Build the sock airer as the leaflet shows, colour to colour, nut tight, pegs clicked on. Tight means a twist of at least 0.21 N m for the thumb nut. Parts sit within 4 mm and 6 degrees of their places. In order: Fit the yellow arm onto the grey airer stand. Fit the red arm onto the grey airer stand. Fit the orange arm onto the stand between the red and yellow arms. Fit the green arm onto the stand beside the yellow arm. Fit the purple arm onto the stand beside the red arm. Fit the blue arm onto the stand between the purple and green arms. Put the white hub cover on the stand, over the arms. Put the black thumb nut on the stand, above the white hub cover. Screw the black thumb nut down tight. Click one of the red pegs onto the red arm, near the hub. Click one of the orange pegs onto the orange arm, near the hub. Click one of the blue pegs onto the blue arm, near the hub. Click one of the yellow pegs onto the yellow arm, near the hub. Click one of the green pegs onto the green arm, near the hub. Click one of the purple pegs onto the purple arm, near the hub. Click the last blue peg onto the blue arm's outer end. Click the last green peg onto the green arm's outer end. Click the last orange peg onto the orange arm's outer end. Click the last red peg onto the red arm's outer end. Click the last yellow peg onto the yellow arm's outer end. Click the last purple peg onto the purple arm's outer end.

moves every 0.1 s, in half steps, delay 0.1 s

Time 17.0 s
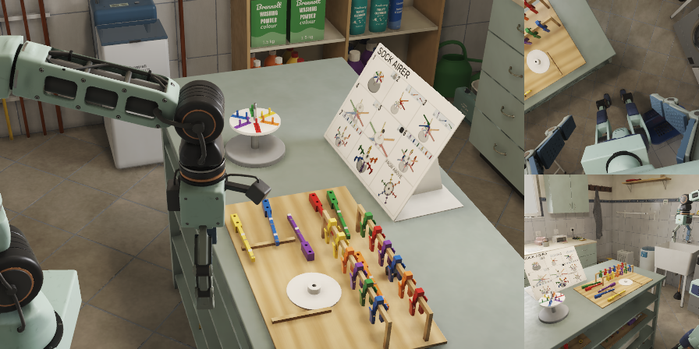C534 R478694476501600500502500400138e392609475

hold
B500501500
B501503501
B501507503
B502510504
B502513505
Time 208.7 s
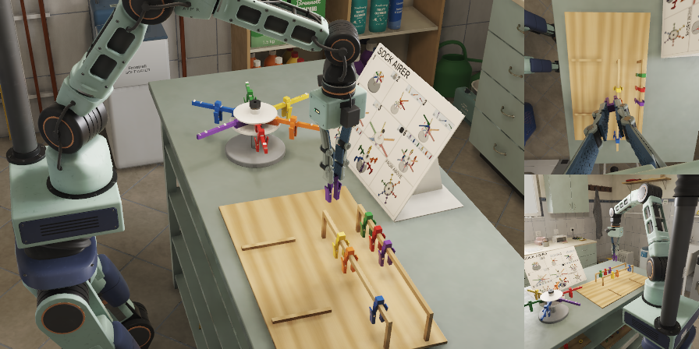C534 R533715582501600500582499557014e449623582

R432498615501442502500
R433500613501444502500
R433500613501444502500
R433500613501444502500
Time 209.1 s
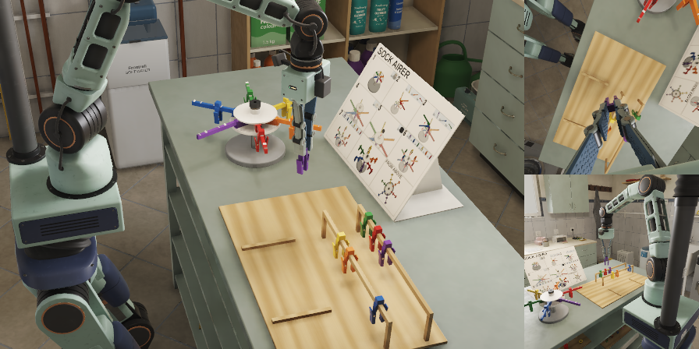C534 R518714607501600499552500586014e438616589

R431500614501444502500
R435500612503444501500
R436500609503444501500
R434498610501444502500
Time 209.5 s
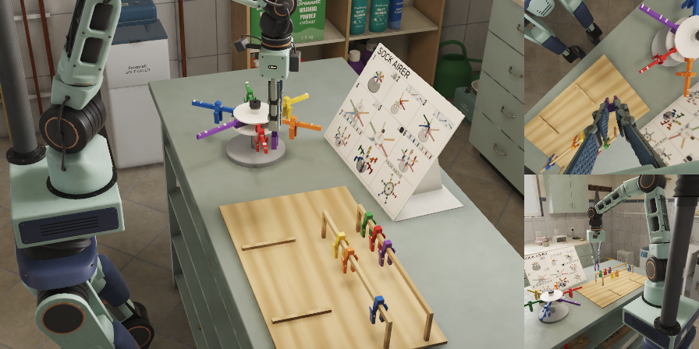C534 R505714629501600500516500599014e430613595

R433500613501444502500
R435502612501444502500
R435506612503444501500
R435512612503444501500
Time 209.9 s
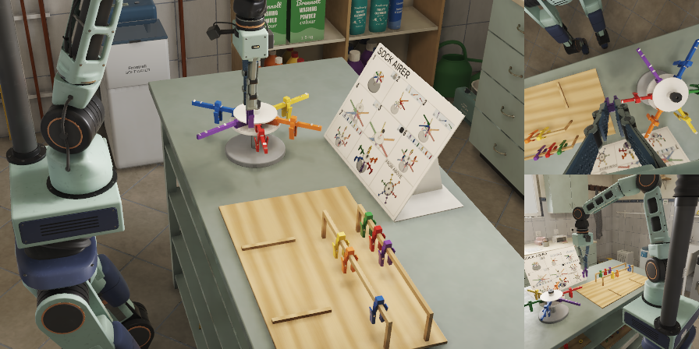C534 R489714656500600499468501595014e429612601

R434520610503448501500
R439538603501464502500
R447552587500482500500
R467556556502492499500
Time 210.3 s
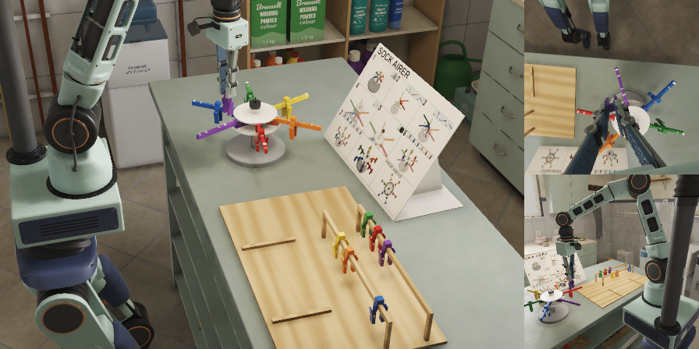C534 R475721680500600499439501579014e436616608

R485548526
R495530507
hold
hold
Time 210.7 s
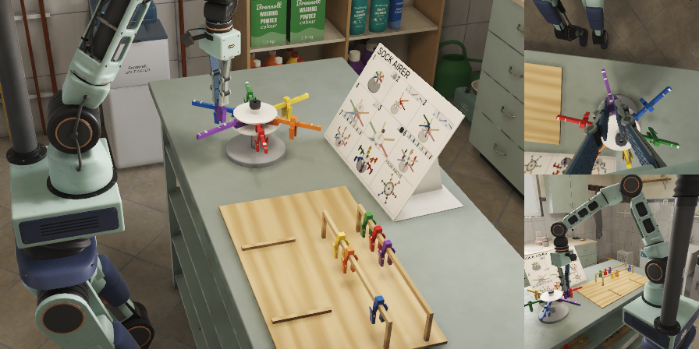C534 R472730685500600500437500578014e442619613

hold
R505520497499502503500
R507540496497502506500
R506550499
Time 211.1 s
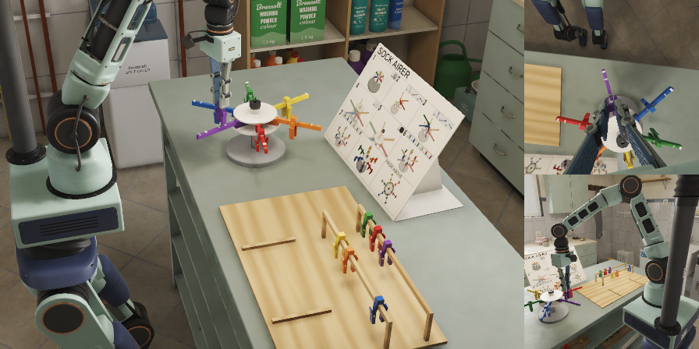C534 R473732685499600499438500579014e443620613

R503550501
R497540499
R499532498
R500522500
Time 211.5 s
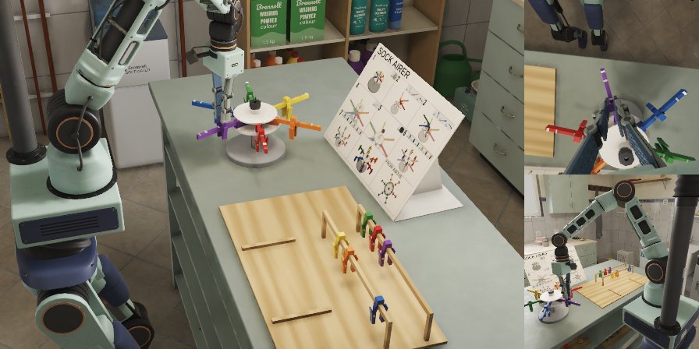C534 R473742685497600499438499579014e449624617

R502518499
hold
R502502499
hold
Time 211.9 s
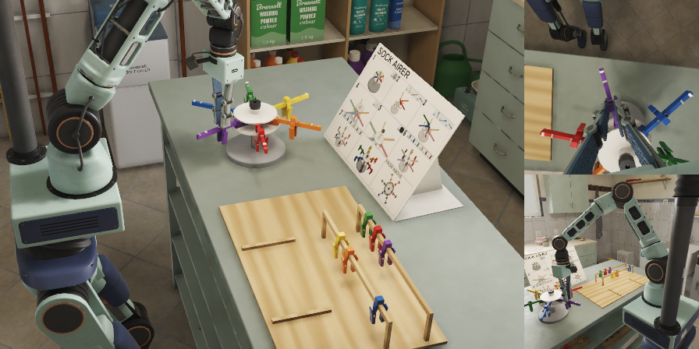C534 R473745685497600499438499579014e451626618

R502500499
R502500499500500500515
R502500499500500500514
hold
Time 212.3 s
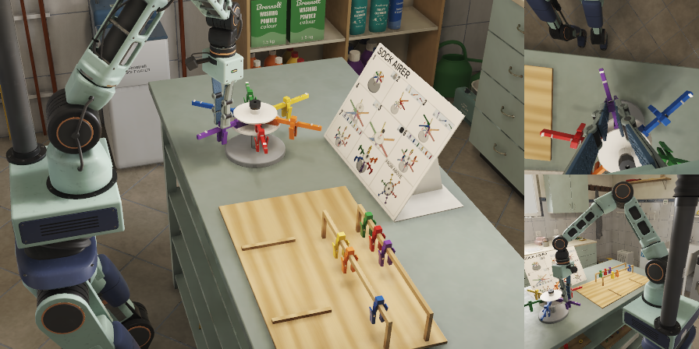C534 R473745685498600499438499579018e451625617

hold
R500494500
R505474493
R515452476500502500500
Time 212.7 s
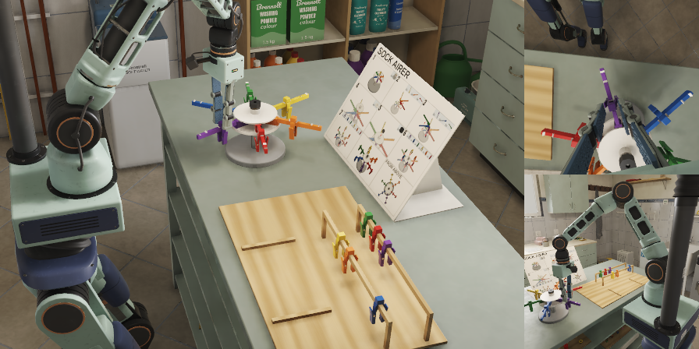C534 R473744685498600499438499579028e450625617

R533444442500508500500
R550450410500516500500
R559466389500530500500
R560482387500542500500
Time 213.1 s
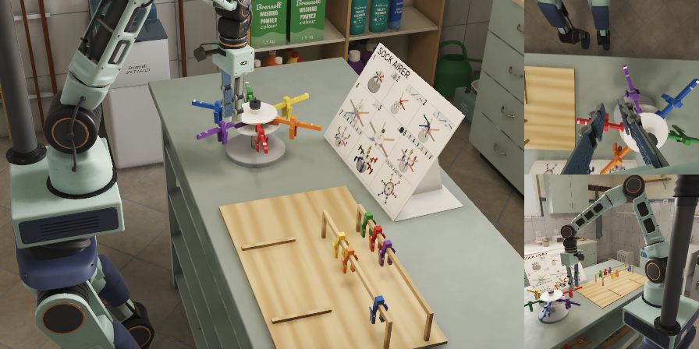C534 R481733670498600500446499584028e444619608

R562492386498548501500
R565496384498548501500
R563500385497548499500
R563500385497548499500
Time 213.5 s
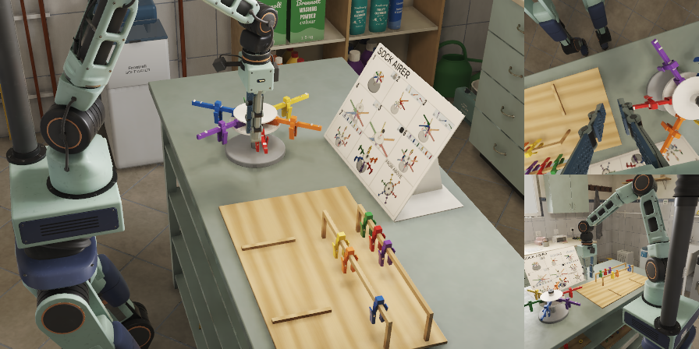C534 R495731644498600501478499598028e438616598

R563500385497548499500
R564500382499548498500
R562500383499548498500
R563500385497548499500
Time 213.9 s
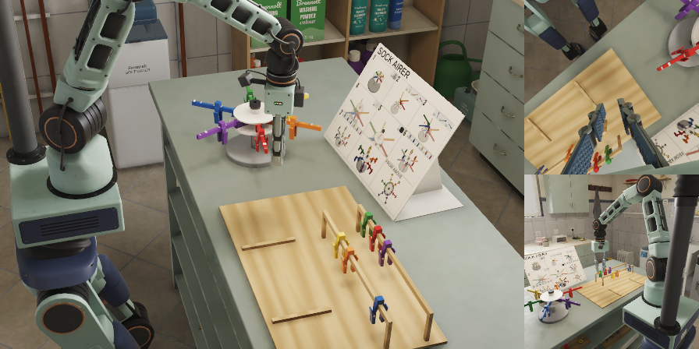C534 R507731622498600501511499599028e439617591

R563502385497548499500
R564502382497548499500
R564500382499548498500
R565500384499548498500
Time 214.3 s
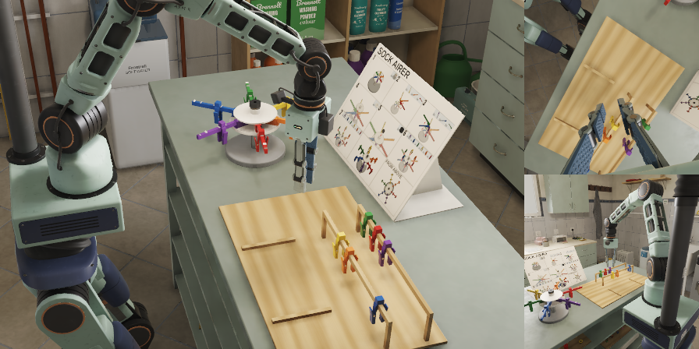C534 R523731593499600501550500587028e445621584

R565502384497548499500
R564502382497548499500
R564504382497548499500
R563506385497548499500
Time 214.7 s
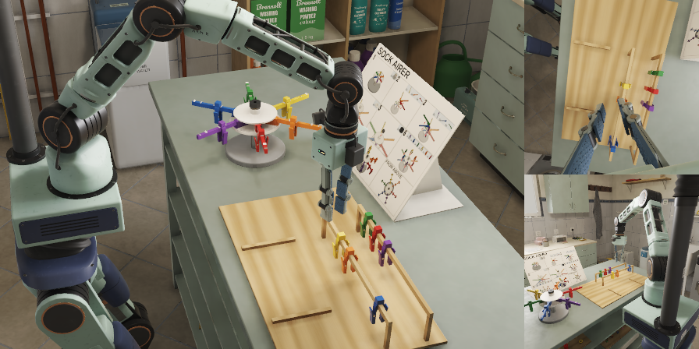C534 R536731567499600501578500563028e454629576

R563514385497548499500
R563524387499544498500
R559540394498532496500
R551554409496518497500
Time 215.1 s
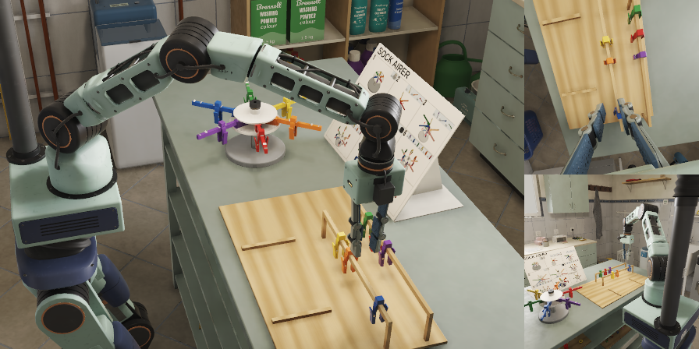C534 R548734545499600501593501536028e467645567

R533558442
R516554471
R507530492
R502508499499500498500
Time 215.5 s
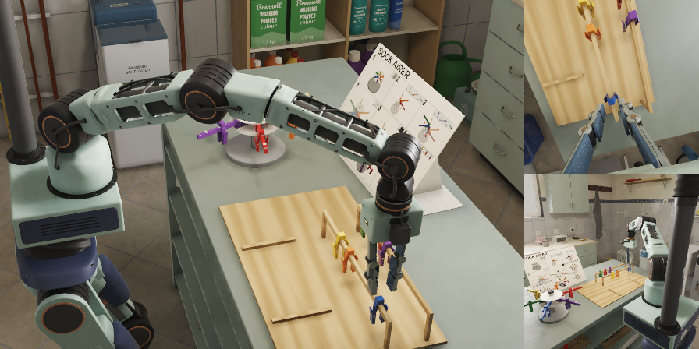C534 R556746530499600500596501528028e475662561

R501500502
hold
hold
hold
R498516501
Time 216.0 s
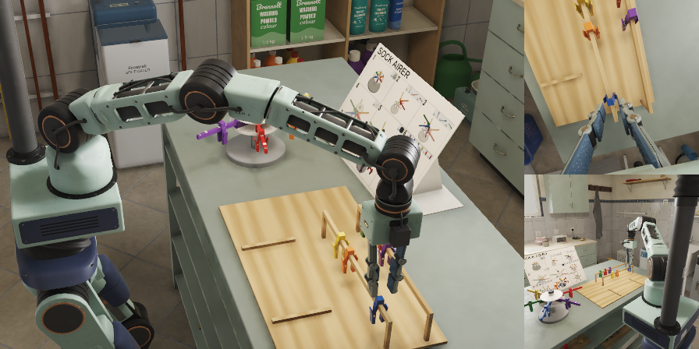C534 R556747530500600500596500528028e475662561

R497530504
R496536502
R498528501
R500516500
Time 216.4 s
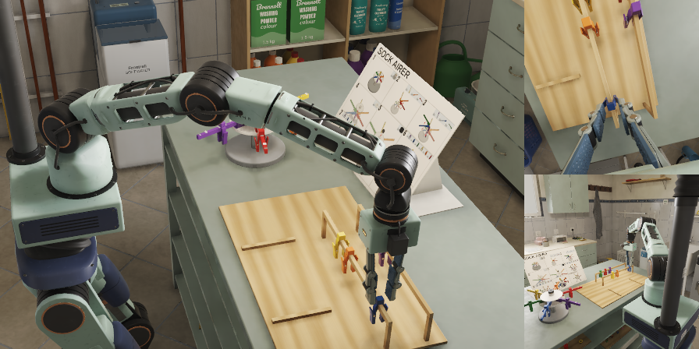C534 R556753531500600500596500528028e475663560

hold
hold
R500500500500500500472
hold
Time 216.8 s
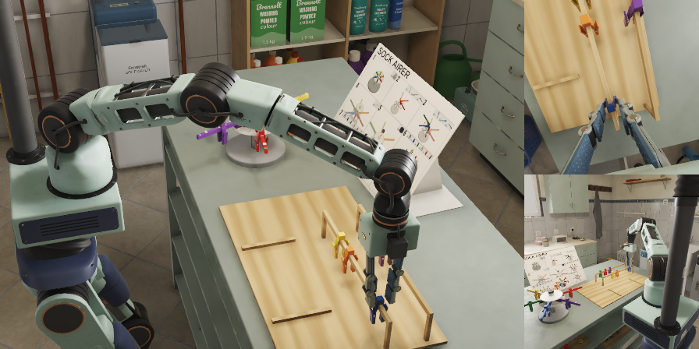C534 R556754531500600500596500528028e476663560

hold
hold
hold
hold
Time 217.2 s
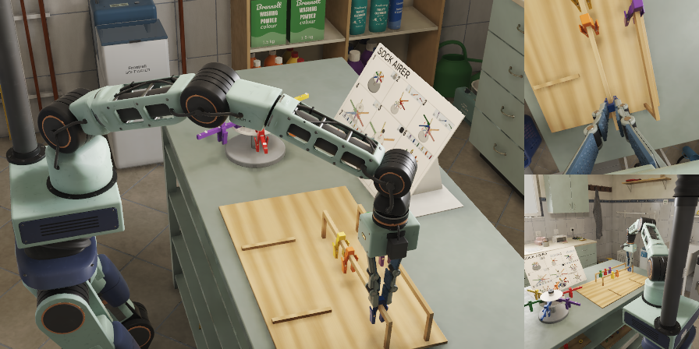C534 R556754531500600500596500528014e476663560

R500470500
R501438502
R497402504
R493384513
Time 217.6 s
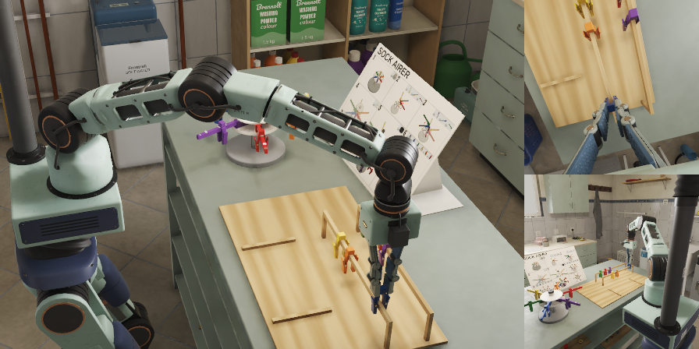C534 R556745531500600500596500528014e475661561

R482380534
R467394561
R453422586501494502500
R444446603501486502500
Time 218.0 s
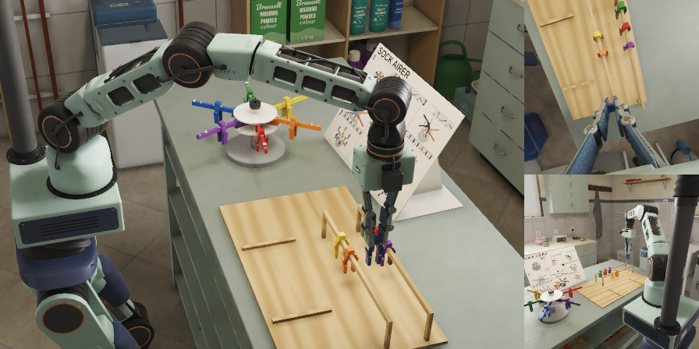C534 R552723538501600500596499528014e468646566

R437466613501482502500
R437480615501482502500
R437492615501482502500
R438498617501482502500
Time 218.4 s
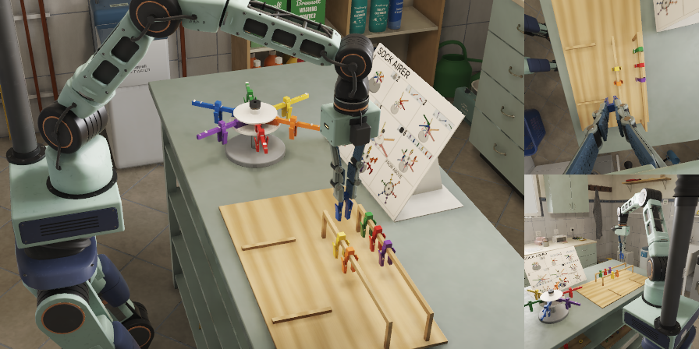C534 R539714562501600499592499539014e453628577

R436498618501482502500
R438498617501482502500
R436500618501482502500
R435500616501482502500
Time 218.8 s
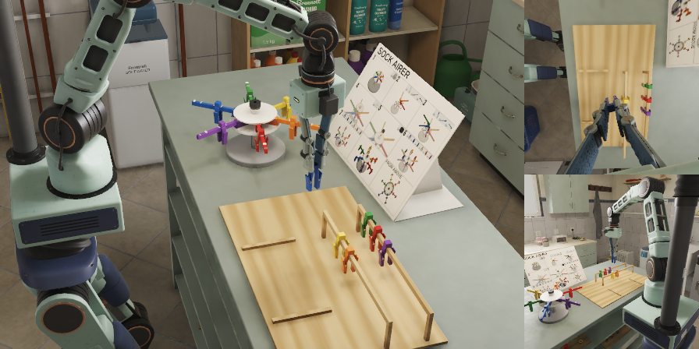C534 R523714591501600499585500553014e441618587

R437498615501482502500
R437500615502482504500
R438500617501482502500
R437500615501482502500
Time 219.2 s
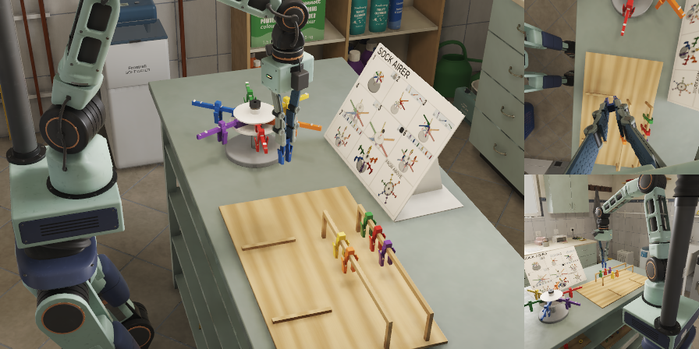C534 R509714617500600499577500564014e431613595

R436500613501482502500
R437500615501482502500
R438500614501482502500
R437498615503482501500
